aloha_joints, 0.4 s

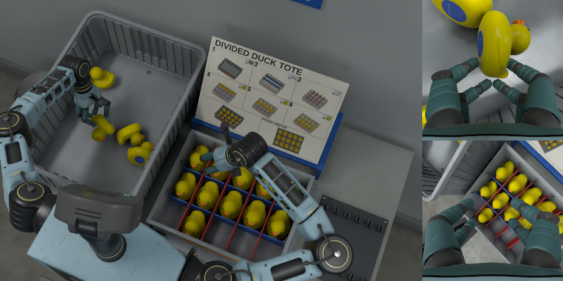R joints 75 54 -67 123 -86 79 -66, 411 -93 294, 7 41 -91, 68 -69 -26, 54, tips 19 -35 131, 19 35 131, -19 35 131, -19 -35 131. L joints 60 51 -75 58 92 -84 -15, 487 380 67, -21 -21 -95, -93 35 13, 36, tips 18 25 130, 19 -27 131, -19 -9 126, -19 8 126. Torso joints 680. Base. Camera -112 -323 1699, 37 18 -91, 40 -92 -1
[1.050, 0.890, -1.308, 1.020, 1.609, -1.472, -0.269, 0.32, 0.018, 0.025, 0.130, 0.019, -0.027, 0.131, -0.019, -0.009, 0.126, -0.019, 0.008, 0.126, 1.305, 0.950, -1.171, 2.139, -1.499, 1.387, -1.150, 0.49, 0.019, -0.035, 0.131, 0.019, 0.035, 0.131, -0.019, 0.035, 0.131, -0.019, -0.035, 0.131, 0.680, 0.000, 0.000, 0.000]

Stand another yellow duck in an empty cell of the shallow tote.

[1.121, 1.012, -1.228, 1.107, 1.931, -1.697, 0.459, 0.19, 0.018, 0.011, 0.127, 0.019, -0.004, 0.123, -0.019, -0.007, 0.126, -0.019, 0.006, 0.125, 1.329, 0.699, -1.155, 2.031, -1.524, 1.318, -1.523, 0.49, 0.019, -0.036, 0.131, 0.019, 0.035, 0.131, -0.019, 0.035, 0.131, -0.019, -0.035, 0.131, 0.680, 0.000, 0.000, 0.000]
